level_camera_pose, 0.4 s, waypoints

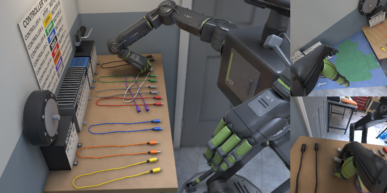R -32 768 1193, 13 91 40, 95 0 -30, 10, tips 18 29 106, 17 65 108, 6 43 74, -10 40 66, -22 39 59. L 167 402 336, 0 100 0, 96 0 26, 96, tips 15 12 123, 21 -106 124, 4 -106 125, -13 -107 122, -28 -104 102. Base. Camera 1634, -1 63 78, 100 2 0
R492692548513591540595500470010t500500500i500500500m500500500r500500500l500500500 L542600334500600500596500526096t500500500i500500500m500500500r500500500l500500500 B500500500

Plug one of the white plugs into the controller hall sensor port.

R492695548513591540595500470010i500500499
